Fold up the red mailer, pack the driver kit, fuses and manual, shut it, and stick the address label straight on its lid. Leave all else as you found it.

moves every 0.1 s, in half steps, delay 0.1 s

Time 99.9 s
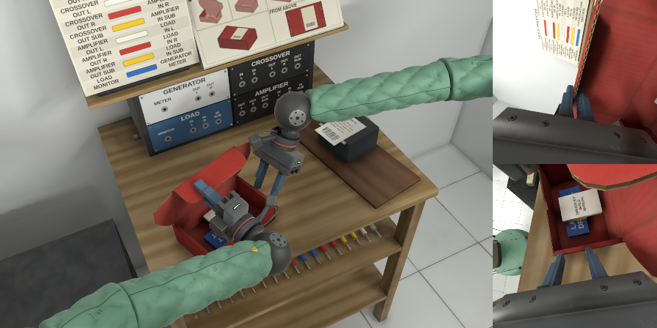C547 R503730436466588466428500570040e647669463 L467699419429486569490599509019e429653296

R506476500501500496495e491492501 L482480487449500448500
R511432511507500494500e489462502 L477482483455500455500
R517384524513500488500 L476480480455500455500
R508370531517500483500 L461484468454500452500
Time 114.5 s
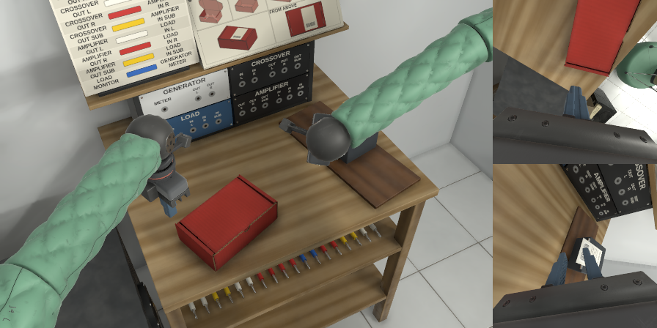C547 R537711464501565576519426564030e647625458 L454707405500600500572499431000e426636282

R522498509519516496500
R507498503507506498500
hold
hold
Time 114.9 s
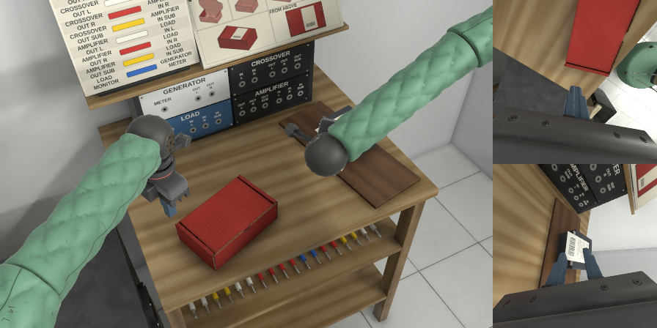C547 R542711467512552584524416549030e643625459 L454707405500600500572500431000e426636282

R501498496
hold
R501498496
R503498497 L500496496
hold
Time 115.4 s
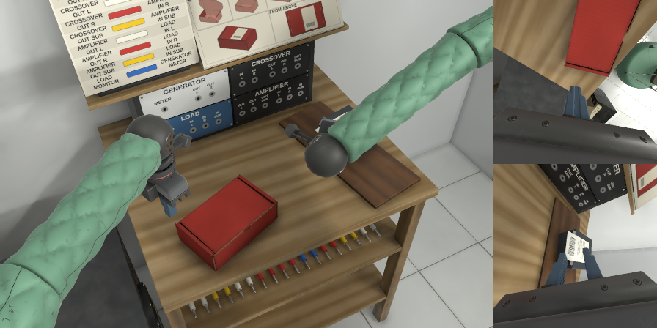C547 R543711467512552584524416549030e642626459 L454707405500600500572500431000e426636282

hold
hold
R503534514529504492500 L499498497
R506566528553508484500e379536507
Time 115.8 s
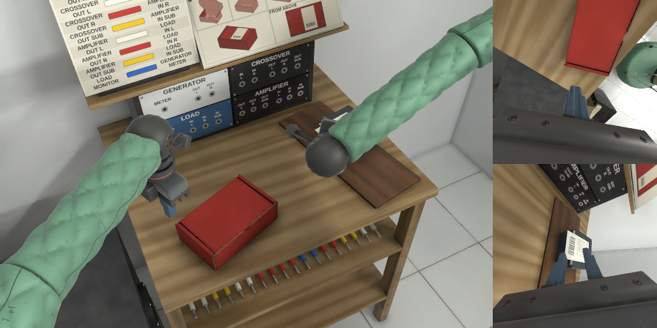C547 R543711467513550585524415547030e643626459 L454706405500600500572500431000e426636282

R505564536555506485500
R508536541542504490500
R514512537523502496500
R513500528510502497469
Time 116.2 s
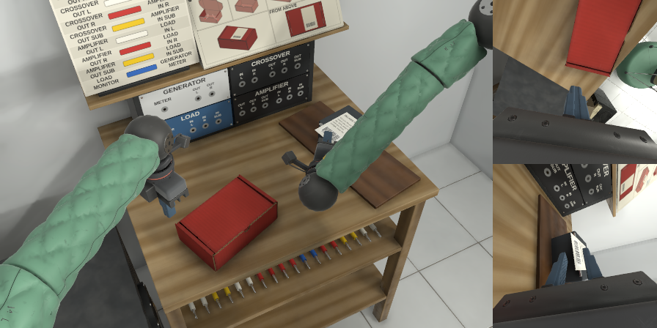C547 R545724476520517596517402514030e625632459 L453707405501600500572499431000e426636282

R507496515
R500498504500500500500
R498498499
hold
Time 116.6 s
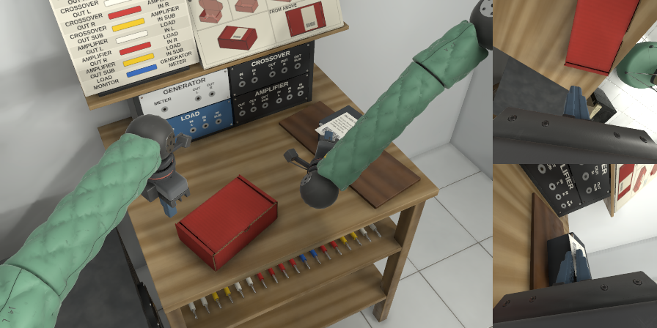C547 R546723479521515597517402512002e625633460 L454706405500600500572500431000e426636282

hold
hold
L501498498
hold
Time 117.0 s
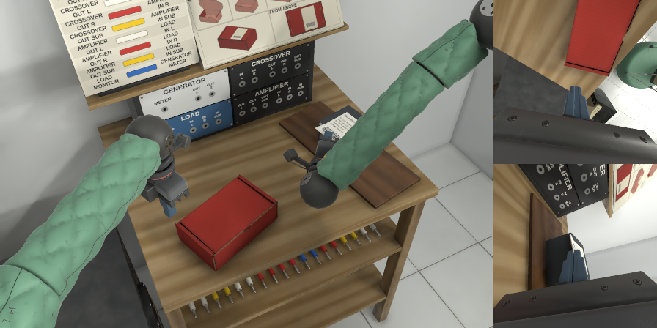C547 R546723479521514597516402511000e624632459 L454707405500600500572500431000e426636282

hold
R501492498500500500500e490496498
R503478499501500496500
R504458501504500495500
R504446500504498495500
